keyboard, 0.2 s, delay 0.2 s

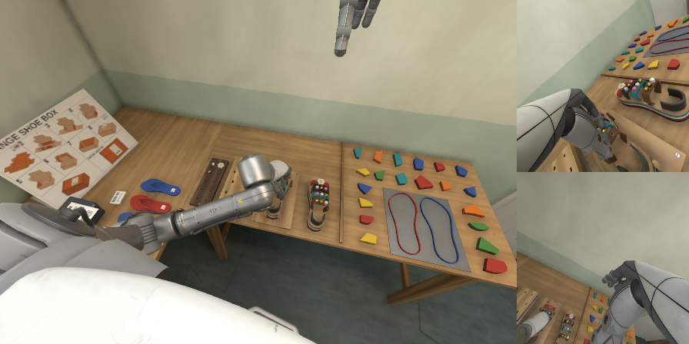R 138 140 399, 0 100 0, 41 0 91, 104, tips 9 -10 133, 25 112 135, 7 113 135, -11 113 131. L 75 649 442, 4 100 5, -62 6 -78, 0, tips 18 -38 122, 19 -62 124, 7 -48 70, -11 -45 63. Base. Head 24 52. Camera 763, 0 79 62, 100 0 0

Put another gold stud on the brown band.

L> d3 f8 s2
